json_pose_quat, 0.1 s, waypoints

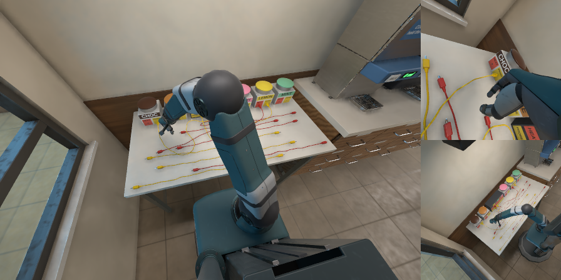R 552 279 105, 1 -11 -99, 81 59 -5, 11, tips 16 28 124, 15 66 126, 6 43 74. Base. Head -12 55. Camera 11 158 733, 56 -12 -82, -21 -98 0
{"arm": {"position": [0.552, 0.279, 0.105], "rotation": [0.029, 0.451, 0.891, -0.045], "gripper": 0.011, "thumb": [0.016, 0.028, 0.124], "index": [0.015, 0.066, 0.126], "middle": [0.006, 0.043, 0.074]}, "base": [0.000, 0.000, 0.000], "head": [-0.211, 0.959]}

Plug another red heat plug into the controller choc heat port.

{"arm": {"position": [0.536, 0.252, 0.105], "rotation": [-0.022, 0.553, 0.833, 0.003], "thumb": [0.015, 0.029, 0.124], "index": [0.015, 0.066, 0.125], "middle": [0.006, 0.044, 0.074]}, "base": [0.000, 0.000, -0.001], "head": [-0.208, 0.957]}
